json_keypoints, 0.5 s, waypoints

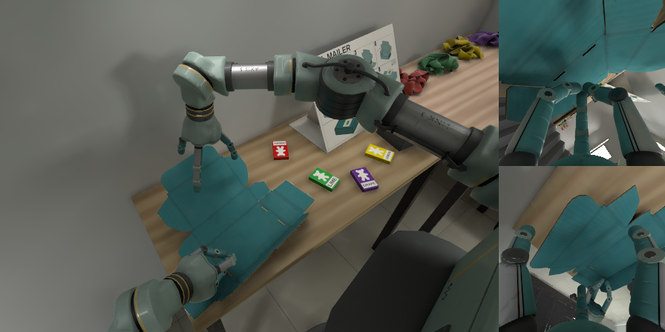R 643 -3 151, 2 10 -99, -99 -16 -4, 142, tips 0 -82 147, 71 41 146, -71 41 147. L 457 108 46, 14 -76 -63, 98 0 21, 4, tips 0 10 147, 9 -5 146, -9 -5 146. Base. Camera 200 252 675, 49 -46 -74, -71 -70 -4
{"right": {"points": [640.2, -15.0, 269.9, 722.9, 10.1, 153.7, 563.0, -16.0, 147.4], "thumb": [0.0, -82.4, 146.9], "index": [70.9, 41.1, 146.4], "middle": [-71.3, 40.6, 146.7]}, "left": {"points": [440.8, 199.5, 121.8, 469.0, 107.8, 48.8, 445.2, 107.8, 43.7], "thumb": [0.0, 10.2, 146.6], "index": [8.5, -5.1, 146.4], "middle": [-8.7, -5.3, 146.2]}, "base": [0.0, 0.0, 0.000]}

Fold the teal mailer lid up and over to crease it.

{"right": {"points": [636.4, -14.4, 266.5, 717.6, 11.3, 149.4, 558.0, -16.3, 144.8], "index": [70.7, 41.1, 146.4], "middle": [-71.5, 40.6, 146.7]}, "left": {"points": [439.8, 199.0, 104.2, 468.2, 107.2, 31.2, 443.9, 107.2, 25.9], "thumb": [0.0, 10.5, 146.7], "index": [8.8, -5.4, 146.6], "middle": [-9.0, -5.6, 146.3]}, "base": [0.0, -0.1, 0.000]}
